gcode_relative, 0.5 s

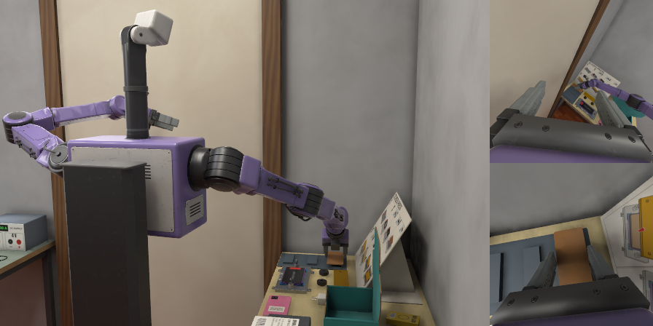R 705 -435 836, 57 8 -82, 14 -99 0, 59. L 533 151 1332, 54 -78 -32, -77 -61 20, 94. Base. Camera -1095 -721 1446, 93 34 -14, 34 -94 -1

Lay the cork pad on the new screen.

T1 G91 G1 X-55.6 Y27.0 Z37.3 A0.0 B0.0 C0.0 S55.2
